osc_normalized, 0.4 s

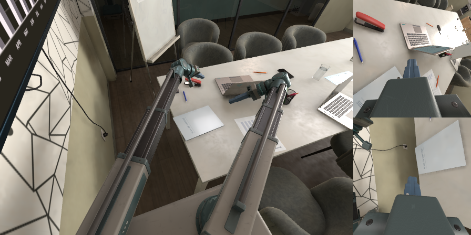R 522 -506 1035, 34 70 -63, -17 -61 -77, 0. L 768 -448 1038, 27 -74 -62, -36 -67 64, 0. Camera 35 -27 1643, 60 -21 -77, -33 -95 0

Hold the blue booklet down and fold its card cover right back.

[-0.003, 0.002, -0.235, 0.027, -0.013, 0.000, 1.00, 0.004, 0.000, -0.249, 0.000, 0.000, 0.000, 1.00]
